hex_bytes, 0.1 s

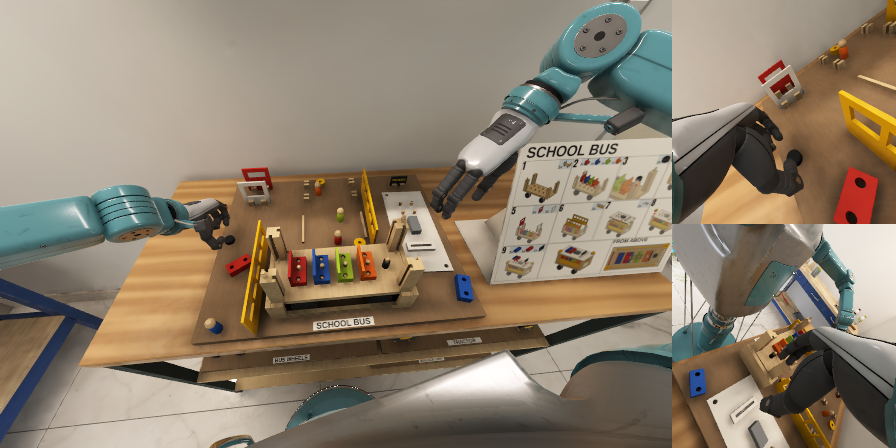R 214 268 275, 0 100 -1, -89 -1 -45, 65, tips 15 7 124, 24 87 125, 7 87 125. L -269 435 333, 17 99 1, 9 0 -100, 21, tips 16 -22 107, 17 -71 107, 6 -43 74. Base. Head -16 50. Camera 482, 0 77 64, 100 0 0

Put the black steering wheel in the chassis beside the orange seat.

8008008008008008005368008008008008008008008008007F1800858800800800C6D800800800800800800800800800800800800800800
